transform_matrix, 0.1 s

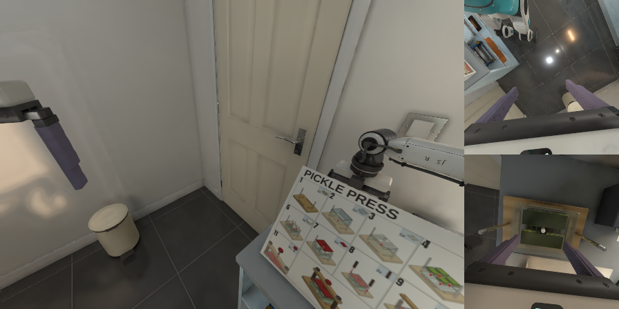R 548 -359 82, 0 0 -100, -70 -71 0, 117. L 360 355 333, 0 0 -100, -29 96 0, 128. Base. Camera 160 3 522, 86 3 -51, 3 -100 0
right matrix: 0.711 -0.703 0.004 0.548 -0.703 -0.711 -0.001 -0.359 0.003 -0.002 -1.000 0.082; gripper: 0.117
left matrix: -0.957 -0.291 0.002 0.360 -0.291 0.957 0.001 0.355 -0.002 0.000 -1.000 0.333; gripper: 0.128
base: 0.000 0.000 0.000

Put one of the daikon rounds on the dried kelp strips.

right matrix: 0.711 -0.703 0.002 0.547 -0.703 -0.711 -0.001 -0.359 0.002 -0.001 -1.000 0.106
left matrix: -0.957 -0.291 0.002 0.360 -0.291 0.957 0.000 0.355 -0.002 0.000 -1.000 0.333
